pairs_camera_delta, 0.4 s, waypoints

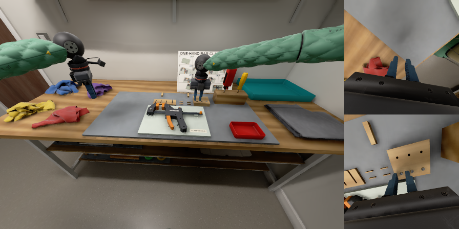R 161 -102 724, 0 77 63, 100 4 -5, 21. L -386 -97 564, 0 78 63, 45 56 -69, 21. Base. Head 3 38. Camera 435, 0 -78 -63

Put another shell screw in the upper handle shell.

R: position x=-1 y=+9 z=+7 rotation rx=-0.1 ry=+0.1 rz=+0.1 | L: position x=+0 y=+0 z=+0 rotation rx=-0.4 ry=+0.5 rz=+0.3 | base forward=+0 left=-1 turn_left=+0.0 | head pan=-0.2 tilt=-0.1
